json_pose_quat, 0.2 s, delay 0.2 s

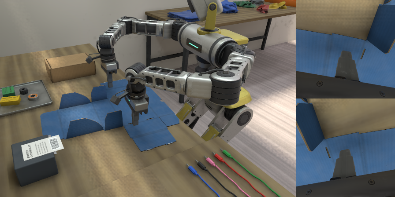R 452 -166 46, 0 8 -100, 0 -100 -8, 0. L 452 161 46, 0 -8 -100, 0 -100 8, 0. Base. Camera 731 882 607, -36 -78 -51, -91 41 1
{"right": {"position": [0.452, -0.166, 0.046], "rotation": [0.038, -0.999, -0.001, -0.001], "gripper": 0.000}, "left": {"position": [0.452, 0.161, 0.046], "rotation": [0.039, 0.999, -0.001, 0.001], "gripper": 0.000}, "base": [0.000, 0.000, 0.000]}

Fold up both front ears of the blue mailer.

{"right": {"position": [0.364, -0.196, 0.037], "rotation": [0.013, -1.000, 0.000, -0.001]}, "left": {"position": [0.364, 0.191, 0.037], "rotation": [0.015, 1.000, -0.001, -0.002]}}
